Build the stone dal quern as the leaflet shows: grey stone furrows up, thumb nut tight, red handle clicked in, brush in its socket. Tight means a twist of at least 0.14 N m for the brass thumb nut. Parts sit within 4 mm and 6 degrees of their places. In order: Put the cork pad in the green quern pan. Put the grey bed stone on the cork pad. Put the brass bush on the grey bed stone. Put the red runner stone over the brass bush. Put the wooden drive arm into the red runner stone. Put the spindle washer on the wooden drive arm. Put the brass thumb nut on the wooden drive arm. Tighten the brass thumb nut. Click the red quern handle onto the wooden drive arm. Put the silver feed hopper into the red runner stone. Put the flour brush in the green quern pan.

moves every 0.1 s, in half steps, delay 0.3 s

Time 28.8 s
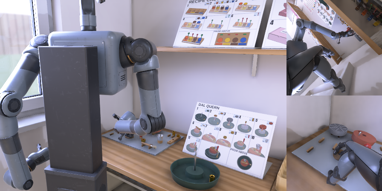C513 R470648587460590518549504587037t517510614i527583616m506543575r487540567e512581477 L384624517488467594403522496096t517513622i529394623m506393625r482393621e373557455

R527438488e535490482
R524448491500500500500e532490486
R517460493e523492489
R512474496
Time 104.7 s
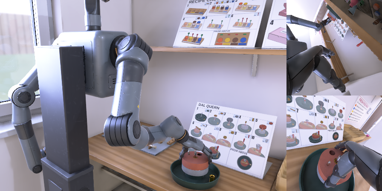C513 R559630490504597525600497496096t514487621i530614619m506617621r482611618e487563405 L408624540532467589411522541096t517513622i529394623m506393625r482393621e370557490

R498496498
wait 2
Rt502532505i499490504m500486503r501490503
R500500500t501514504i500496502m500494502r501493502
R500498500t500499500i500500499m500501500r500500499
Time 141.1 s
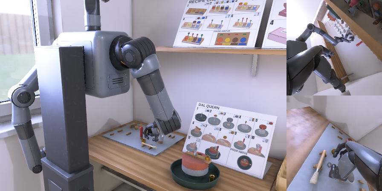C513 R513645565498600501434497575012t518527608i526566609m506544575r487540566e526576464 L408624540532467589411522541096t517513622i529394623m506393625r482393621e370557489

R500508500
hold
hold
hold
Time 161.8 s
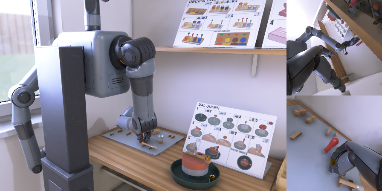C513 R500646576502600502574498567021t516526625i525563625m506564625r487540567e503580473 L408624540532467589411522541096t517513622i529394623m506393625r482393621e370557490

R502502500t502516495i499493497m500494497
Rt502515496r500500497
Rt501515496i499491497m500493497r500500497
Rr500500497
Ri499492498m500494498r500500497
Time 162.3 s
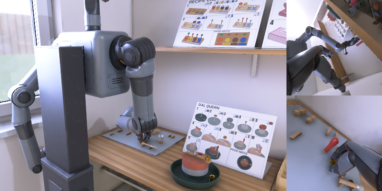C513 R500646576502600501574498567019t517528624i525563625m506564624r487541563e503580473 L408624540532467589411522541096t517513622i529394623m506393625r482393621e370557490

hold
R500492500r500501497
R500478500
R503460495
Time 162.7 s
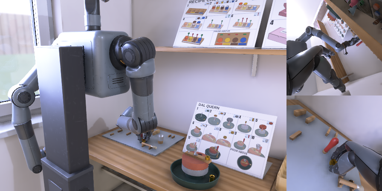C513 R500646576502600501574498567019t516528624i525563625m506564624r487541560e503580473 L408624540532467589411522541096t517513622i529394623m506393625r482393621e370557490

R508444487r500501499
R520444471499498504500e521506463
R539458448496492515500e556502443
R552470430495488521500e568496425
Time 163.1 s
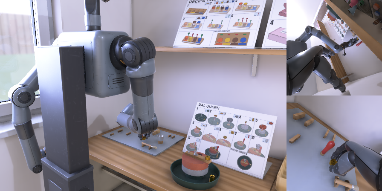C513 R501638575502600502574497567019t516528623i525563625m506564624r487542557e504580470 L408624540532467589411522541096t517513622i529394623m506393625r482393621e370557490

R561474418493488523500e558490415
R564472414493488523500e550486412
R562472414493488523500e546480412
R560474414493488523500e544472417
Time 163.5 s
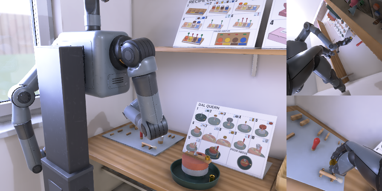C513 R511631561489599498569509572018t516528623i525563625m506564624r486542557e516580455 L408624540533467589411522541096t517513622i529394623m506393625r482393621e370557490

R562474416494488525500e545462421
R562474416495486521500e543456421
R562472414498484512500e539450419
R560472412502482500500t503514497r500501499e530442415
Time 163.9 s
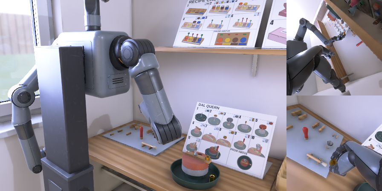C513 R524625542472596492559524577018t516528623i525563625m506564625r486542557e525574436 L408624540532467589411522541096t517513622i529394623m506393625r482393621e370557490

R558472413506480489500e521430408
R556474413510478482500
R556474413511478480500
R556474411511478480500
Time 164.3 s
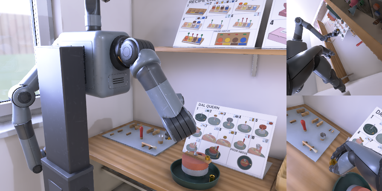C513 R537619523472595490548523585019t516528624i525563625m506564624r486543556e532561417 L408624540532467589411522541096t517513622i529394623m506393625r482393621e370557490

R556474411511478478500
R552474415513478478500
R549476422511478480500
R541490435510480484500
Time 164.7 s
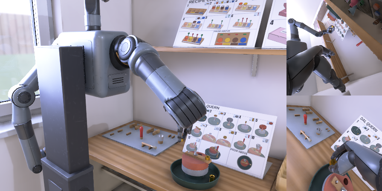C513 R550613503488599495535508593019t517528624i525563625m506564624r486543556e532539398 L408624540532467589411522541096t517513622i529394623m506393625r482393621e370557490

R530510455506488489500
R520524473501494494500
R510530488500498498500
R503526495
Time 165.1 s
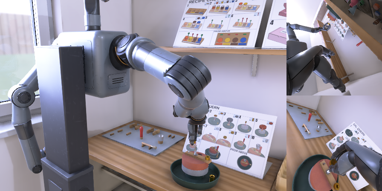C513 R558611490501600503522497598019t517528624i525563625m506564624r486543556e530521390 L408624540532467589411522541096t517513622i529394623m506393625r482393621e370557490

hold
hold
hold
hold
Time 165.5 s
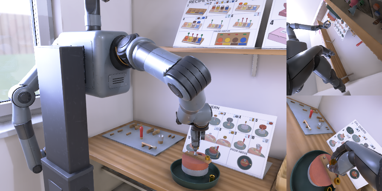C513 R560616488502600503521497598019t517528624i525563625m506564624r486543556e530523391 L408624540532467589411522541096t517513622i529394623m506393625r482393621e370557490

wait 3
Re491510497
Re475528494
Re460542492
Re452550493
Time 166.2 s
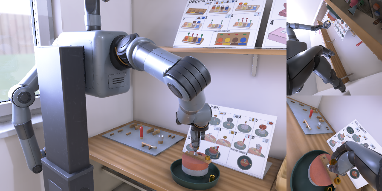C513 R560616488502600502521497598019t517528624i525563625m506564624r486543556e529523391 L408624540532467589411522541096t517513622i529394623m506393625r482393621e370557490

Re447558498
Re444562504
Re441564509
Re438566517
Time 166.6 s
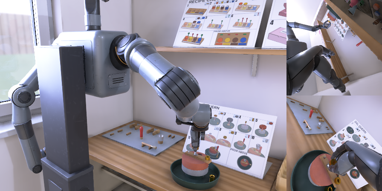C513 R560616488502600503521497598019t517528624i525563625m506564624r486543556e519534389 L408624540532467589411522541096t517513622i529394623m506393625r482393621e370557490

R500500500e435566524
Re434564532
Re435564540
R500500500e436562548
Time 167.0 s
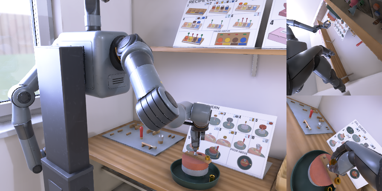C513 R560615488502600503521497598019t517528624i525563625m506564624r486543556e506548393 L408624540532467589411522541096t517513622i529394623m506393625r482393621e370557490

Re443556551
Re465534536
hold
hold
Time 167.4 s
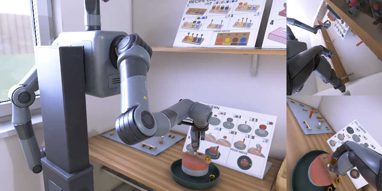C513 R560616488502600503521497598019t517528624i525563625m506564624r486543556e492561403 L408624540532467589411522541096t517513622i529394623m506393625r482393621e370557490

hold
Rt501514496
hold
hold
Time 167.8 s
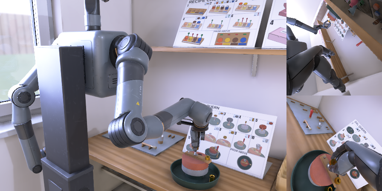C513 R560616488502600503521497598019t517528624i525563625m506564624r486543556e491563404 L408624540532467589411522541096t517513622i529394623m506393625r482393621e370557490

hold
hold
R500502500
R502504502500500502500
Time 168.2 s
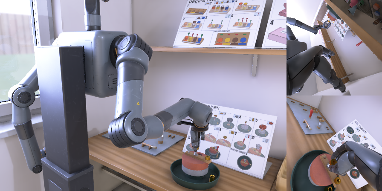C513 R560616488502600502521497598019t516528624i525563625m506564624r486543556e491563404 L408624540532467589411522541096t517513622i529394623m506393625r482393621e370557490

R505506503
R502508502
R500510500
R500510498
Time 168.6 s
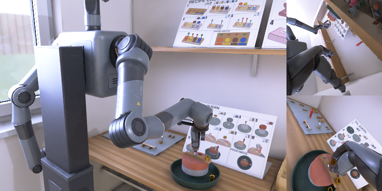C513 R560616488501600503521497598019t516528624i525563625m506564624r486543556e492563405 L408624540532467589411522541096t517513622i529394623m506393625r482393621e370557490

R500510498
R500500500
R500498500
hold
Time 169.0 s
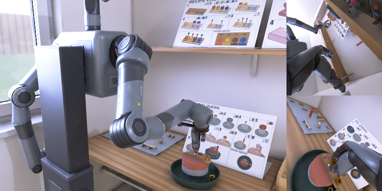C513 R561618488501600503521497598018t516529624i525563625m506564624r486543556e492563405 L408624540532467589411522541096t517513622i529394623m506393625r482393621e370557490

hold
hold
hold
hold
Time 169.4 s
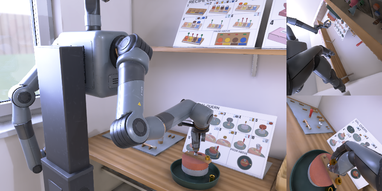C513 R561617488501600503521497598018t516528624i525563625m506564625r486543556e492563405 L408624540532467589411522541096t517513622i529394623m506393625r482393621e370557490

hold
hold
hold
hold
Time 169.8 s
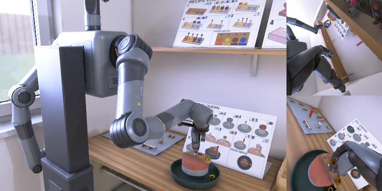C513 R561617488501600503521497598018t516528624i525563625m506564625r486543556e492563405 L408624540532467589411522541096t517513622i529394623m506393625r482393621e370557490

R500496498
R500494498
R500494498500500498500
R498498498
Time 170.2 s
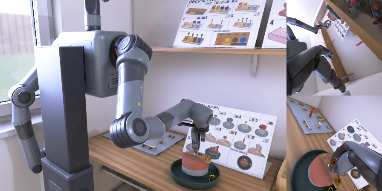C513 R560617488501600503521497598018t516528624i525563625m506564625r486543556e492563405 L408624540532467589411522541096t517513622i529394623m506393625r482393621e370557490

R498500498500500498500
hold
R500500500500500498500
hold
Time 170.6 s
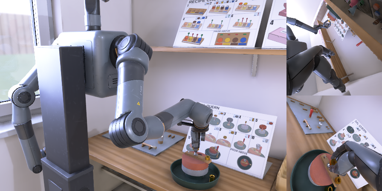C513 R560616488502600502521497598018t516528624i525563625m506564625r486543556e491563404 L408624540532467589411522541096t517513622i529394623m506393625r482393621e370557490

hold
hold
R498498500502500500500
R498500502
R500504502
